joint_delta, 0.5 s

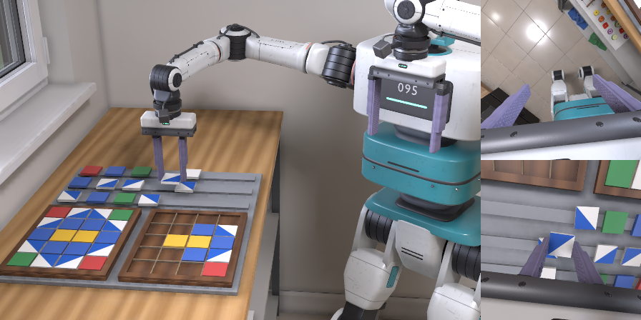R joints 117 77 -120 93 95 -86 -20, 425 -489 67, 0 -1 -100, 57 -82 1, 47. L joints 129 29 -86 113 -49 97 -92, 295 79 284, 0 0 -100, 0 -100 0, 128. Torso joints 351. Base. Camera 1394 681 787, -66 -63 -41, -68 73 -2

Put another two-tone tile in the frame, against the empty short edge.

R453334510475554558612495 L500501500500500500500500
